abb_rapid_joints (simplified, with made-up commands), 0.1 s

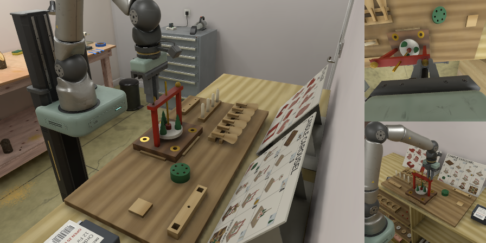R joints 4 12 -11 107 4 62 -16, 479 -95 1067, 0 3 -100, 0 -100 -3, 17. Torso joints 518. Base. Camera 903 -687 1381, -42 77 -48, 88 48 -1
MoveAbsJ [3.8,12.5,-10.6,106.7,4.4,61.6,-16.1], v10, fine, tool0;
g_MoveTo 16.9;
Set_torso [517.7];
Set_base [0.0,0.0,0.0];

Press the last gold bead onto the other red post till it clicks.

MoveAbsJ [3.8,12.8,-10.6,107.2,4.5,60.6,-16.2], v40, fine, tool0;
g_MoveTo 0.0;
Set_base [0.0,0.2,0.0];
